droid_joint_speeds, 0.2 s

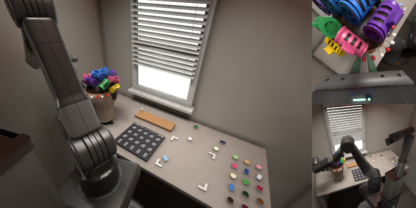R joints -60 38 83 -24 80 135, 418 323 249, 20 -46 -87, -91 -40 0, 20. Torso joints 433. Base. Camera -204 -259 672, 81 19 -56, 26 -96 6

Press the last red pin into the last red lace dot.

[-0.01, 0.00, 0.00, 0.00, 0.00, 0.00, 0.77, 0.000, 0.000, 0.000, 0.00]
